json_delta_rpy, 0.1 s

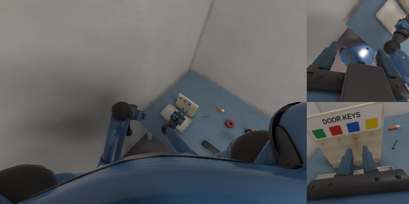R 458 -302 95, 62 -76 -21, -78 -63 0, 24. L 377 46 300, 30 -17 -94, -35 -94 6, 94. Base. Camera 95 -9 934, 49 -7 -87, -14 -99 0

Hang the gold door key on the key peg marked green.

{"right": {"position": {"x": 3.0, "y": -4.3, "z": 0.0}, "grip": 0.16}}
